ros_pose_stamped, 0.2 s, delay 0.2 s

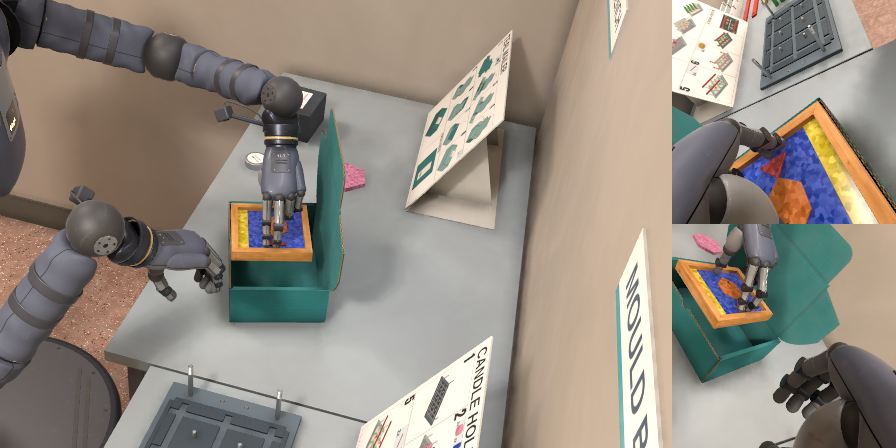R 398 -343 961, 16 8 -98, 88 44 18, 34, tips 15 22 124, 21 71 125, 4 71 126, -13 71 121, -27 74 109. L 555 -111 892, 0 0 -100, 7 100 0, 87, tips 15 -4 127, 24 -106 124, 6 -106 125, -10 -41 66, -22 -39 60. Base. Camera 359 -1283 1838, 21 76 -62, 98 -18 11
right_pose: {position: {x: 0.3977, y: -0.3433, z: 0.9615}, orientation: {x: 0.524, y: 0.847, z: 0.074, w: 0.047}}
right_gripper: {position: 0.0341}
right_thumb: {thumb_x: 0.0150, thumb_y: 0.0219, thumb_z: 0.1241}
right_index: {index_x: 0.0212, index_y: 0.0711, index_z: 0.1253}
right_middle: {middle_x: 0.0043, middle_y: 0.0709, middle_z: 0.1256}
right_ring: {ring_x: -0.0125, ring_y: 0.0714, ring_z: 0.1212}
right_little: {little_x: -0.0275, little_y: 0.0743, little_z: 0.1093}
left_pose: {position: {x: 0.5555, y: -0.1111, z: 0.8919}, orientation: {x: -0.033, y: -0.999, z: 0.000, w: 0.000}}
left_gripper: {position: 0.0866}
left_thumb: {thumb_x: 0.0147, thumb_y: -0.0044, thumb_z: 0.1269}
left_index: {index_x: 0.0238, index_y: -0.1060, index_z: 0.1242}
left_middle: {middle_x: 0.0061, middle_y: -0.1059, middle_z: 0.1254}
left_ring: {ring_x: -0.0102, ring_y: -0.0405, ring_z: 0.0660}
left_little: {little_x: -0.0215, little_y: -0.0388, little_z: 0.0595}
base: {forward: 0.0000, left: 0.0000, turn_left: 0.000}

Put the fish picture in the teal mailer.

right_pose: {position: {x: 0.3975, y: -0.3431, z: 0.9616}, orientation: {x: 0.524, y: 0.847, z: 0.074, w: 0.048}}
right_gripper: {position: 0.0344}
right_thumb: {thumb_x: 0.0150, thumb_y: 0.0222, thumb_z: 0.1242}
right_index: {index_x: 0.0211, index_y: 0.0708, index_z: 0.1256}
right_middle: {middle_x: 0.0043, middle_y: 0.0710, middle_z: 0.1256}
right_little: {little_x: -0.0272, little_y: 0.0745, little_z: 0.1093}
left_pose: {position: {x: 0.5731, y: -0.1053, z: 0.8598}, orientation: {x: -0.033, y: -0.999, z: 0.001, w: 0.000}}
left_gripper: {position: 0.0960}
left_thumb: {thumb_x: 0.0169, thumb_y: 0.0426, thumb_z: 0.1050}
left_index: {index_x: 0.0279, index_y: -0.1230, index_z: 0.1152}
left_middle: {middle_x: 0.0009, middle_y: -0.1379, middle_z: 0.1125}
left_ring: {ring_x: -0.0103, ring_y: -0.0406, ring_z: 0.0661}
left_little: {little_x: -0.0214, little_y: -0.0390, little_z: 0.0598}
base: {forward: 0.0001, left: 0.0000, turn_left: 0.001}
